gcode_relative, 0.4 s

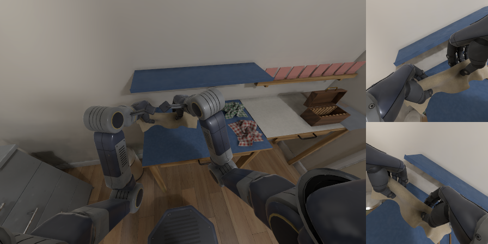R 486 -38 1061, 17 21 -96, 97 11 20, 12, tips 15 33 124, 21 60 125, 4 60 125, -13 56 122, -28 57 109. L 487 66 1051, 17 -29 -94, -98 7 -20, 9, tips 15 -36 124, 21 -61 125, 4 -59 125, -13 -55 122, -28 -57 110. Base. Head -9 49. Camera 111 -11 1442, 65 -10 -75, -15 -99 0

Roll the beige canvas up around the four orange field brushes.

T1 G91 G1 X7.0 Y0.2 Z55.4 A-0.4 B-2.3 C-0.2 S9.0
T2 G91 G1 X8.5 Y0.2 Z54.6 A0.2 B-2.2 C0.1 S9.3
T2 M100 (thumb) -0.3 1.8 0.7
